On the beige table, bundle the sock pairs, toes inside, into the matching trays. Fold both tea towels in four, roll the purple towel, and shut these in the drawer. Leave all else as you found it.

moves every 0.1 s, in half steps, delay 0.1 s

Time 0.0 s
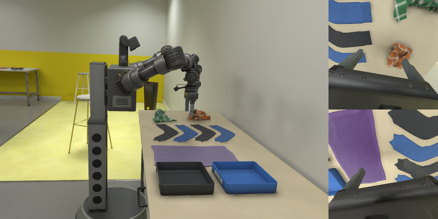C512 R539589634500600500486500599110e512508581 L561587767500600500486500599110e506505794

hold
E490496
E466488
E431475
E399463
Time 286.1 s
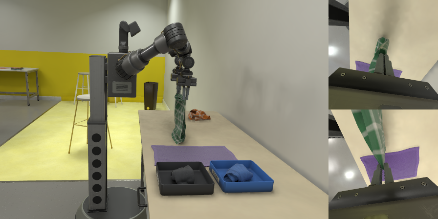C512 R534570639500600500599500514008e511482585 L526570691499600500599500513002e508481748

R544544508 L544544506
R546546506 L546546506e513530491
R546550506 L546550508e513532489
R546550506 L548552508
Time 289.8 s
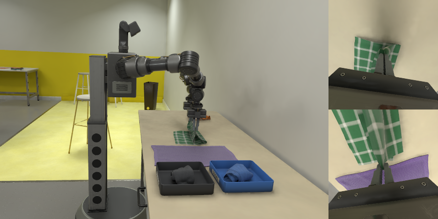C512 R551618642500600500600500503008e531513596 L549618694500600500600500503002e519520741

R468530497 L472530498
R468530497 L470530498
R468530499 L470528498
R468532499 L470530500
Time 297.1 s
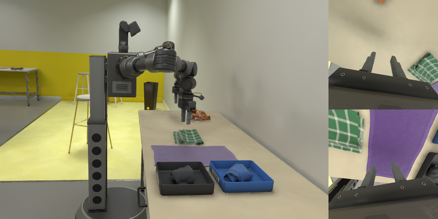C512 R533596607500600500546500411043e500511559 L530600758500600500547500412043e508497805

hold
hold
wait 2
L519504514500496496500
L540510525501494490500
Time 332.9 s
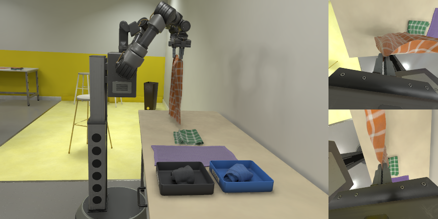C512 R528513715497598517599500514002e497448643 L519513781502599486487487402006e458453814

hold
L498500500
L498500500
hold
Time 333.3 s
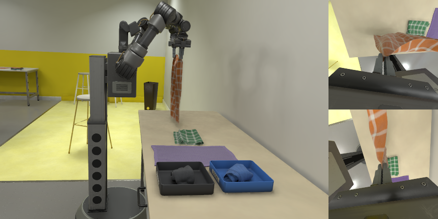C512 R528513715497598517599500514002e497448643 L519513781502599486487487402006e458453814

hold
hold
hold
hold
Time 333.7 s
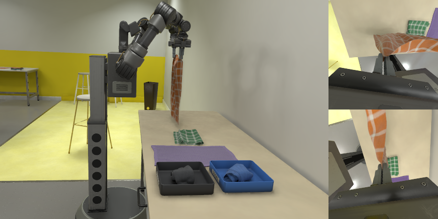C512 R528513715497598517599500514002e497448643 L519513781502599486487487402006e457453814

hold
hold
hold
hold
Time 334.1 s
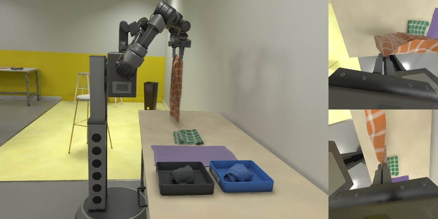C512 R528513715497598517599500514002e497448643 L519513781502599486487487402006e457453814

hold
hold
hold
hold
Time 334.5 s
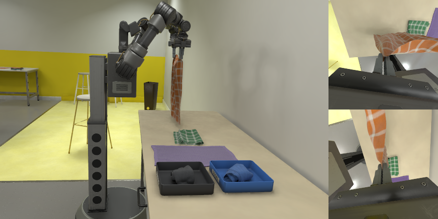C512 R528513715497598517599500514002e497448643 L519513781502599486487487402006e457453814

hold
hold
hold
hold
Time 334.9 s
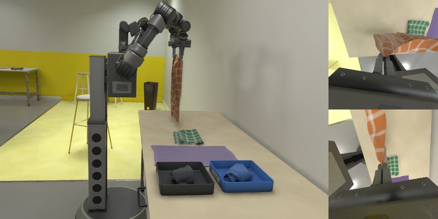C512 R528513715497598517599500514002e497448643 L519513781502599486487487402006e457453814

hold
hold
hold
hold
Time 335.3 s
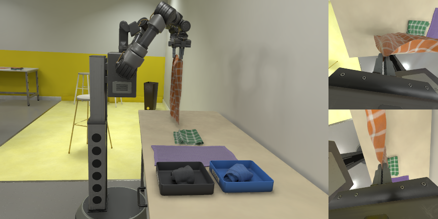C512 R528513715497598517599500514002e497448643 L519513781502599486487487402006e457453814

hold
R478502494500500498500 L478502500
R457504490 L458504501502500498500
R443504487500500496500 L448508502
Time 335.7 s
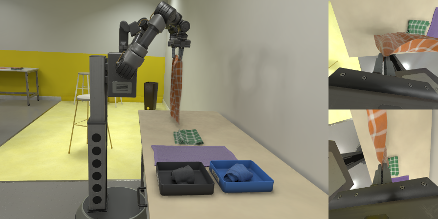C512 R526513715498598517599500514002e497448643 L517513781502599486487487402006e457453815

R445506490e488492473 L450508502502498496500
R457508490500502496500e492494479 L460512503
R470514494e497498486 L472514502500500498500
R482516497500500498500 L484518503
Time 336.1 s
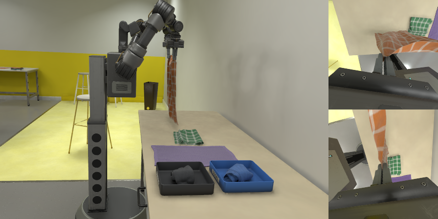C512 R516514713501598517599497513002e495447637 L507515782504599488488488401006e450455821

R490518497500500498500 L492518501502500498500
R496518498 L498518500
R502520498498500498500 L502520500502500498500
R508524499498500496500 L508526501
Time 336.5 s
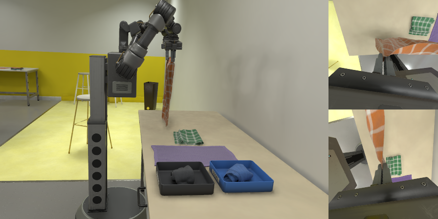C512 R514518712502598517599496513002e496447635 L506519782505599489487489401006e448457824

R516530501 L514530503502500498500
R524536504500502496500 L524536504502500496500e516510505
R532540505500502496500 L532540505502500496500
R542544505500500496500 L544544506502500496500
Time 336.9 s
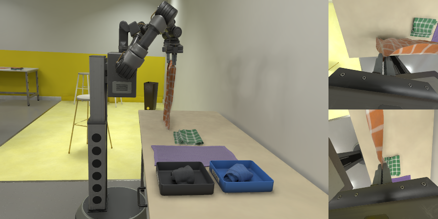C512 R517524713504599516599494513002e499449636 L509525783507599490487491401006e451460826

R554550506500500496500 L554548506
R566556507500500494500 L564554507502500496500
R571558510500502494500 L571558510502498496500
R573558510500502494500 L573560510502498496500
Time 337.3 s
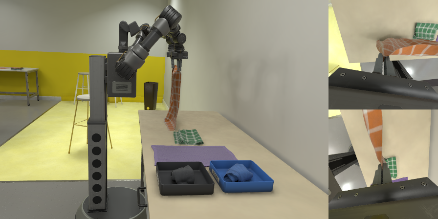C512 R528534714507598516599491513002e505454640 L520535784509599491487493401006e459463826

R571556510 L571558510502500496500e555522486
R568556507498500494500 L568556507502500496500
R564554507498500494500 L564552507502500494500e553532492
R558552507500500494500 L558552507e554542498
